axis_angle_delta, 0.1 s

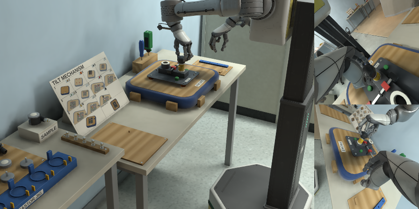R 404 -258 180, 0 1 -100, 76 65 1, 26, tips 15 29 134, 26 72 136, 7 72 135, -11 43 71. L 523 -23 188, 0 0 -100, 93 -36 0, 38, tips 14 -23 134, 26 -78 135, 6 -77 135, -11 -46 60. Base. Camera -458 1999 1116, 43 -77 -48, -87 -49 0

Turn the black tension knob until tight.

right position: 0.0 0.0 0.0; gripper: 2.6; thumb: 0.0 -0.1 -0.1; index: 0.0 0.0 0.0; middle: 0.0 0.0 0.0; ring: 0.0 0.0 0.0
left position: 0.0 0.2 0.1; rotation: 0.25 -0.22 -0.94 0.6; gripper: 2.4; thumb: 0.0 -1.7 -0.4; index: -0.1 0.9 -0.2; middle: 0.0 0.8 -0.3; ring: 0.0 0.0 0.0
base: 0.0 0.0 0.0
